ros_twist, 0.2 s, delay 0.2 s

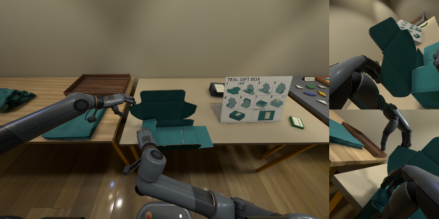R 411 106 870, 36 12 -93, 88 29 38, 55, tips 17 11 124, 27 82 124, 6 83 125, -16 82 122. L 547 193 959, 25 -32 -91, -53 74 -41, 58, tips 17 -9 124, 27 -84 125, 6 -84 124, -16 -84 121. Base. Head 0 45. Camera 131 0 1378, 71 0 -71, 0 -100 0

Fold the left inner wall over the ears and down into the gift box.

right_twist: {linear: {x: 0.000, y: 0.001, z: -0.052}, angular: {x: 0.00, y: 0.00, z: 0.00}}
right_gripper: {position: 0.055}
right_thumb: {thumb_x: 0.000, thumb_y: 0.000, thumb_z: 0.000}
right_index: {index_x: 0.000, index_y: 0.000, index_z: 0.000}
right_middle: {middle_x: 0.000, middle_y: 0.000, middle_z: 0.000}
right_ring: {ring_x: 0.001, ring_y: 0.007, ring_z: 0.000}
left_twist: {linear: {x: -0.013, y: -0.001, z: -0.004}, angular: {x: 0.00, y: 0.00, z: 0.00}}
left_gripper: {position: 0.058}
left_thumb: {thumb_x: 0.000, thumb_y: 0.000, thumb_z: 0.000}
left_index: {index_x: 0.000, index_y: 0.000, index_z: 0.000}
left_middle: {middle_x: 0.000, middle_y: 0.000, middle_z: 0.000}
left_ring: {ring_x: 0.000, ring_y: 0.000, ring_z: 0.000}
cmd_vel: {linear: {x: 0.000, y: 0.000}, angular: {z: 0.00}}
head: {pan: 0.00, tilt: 0.00}
